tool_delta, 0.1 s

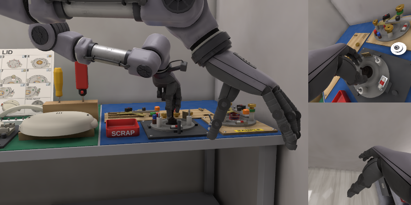R 151 140 492, 0 100 0, 95 0 -30, 96, tips 15 -12 123, 26 105 124, 5 106 125, -16 106 122, -40 102 103. L 56 199 1007, 0 100 0, -35 0 -94, 45, tips 15 -17 125, 23 -77 125, 5 -77 125, -11 -40 66, -27 -38 59. Base. Camera 253, 0 17 99, 100 1 0

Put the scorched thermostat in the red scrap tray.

R500500500 L500500504500500500499t500498500i500501500m500501500r500500500l500500500 B500500500
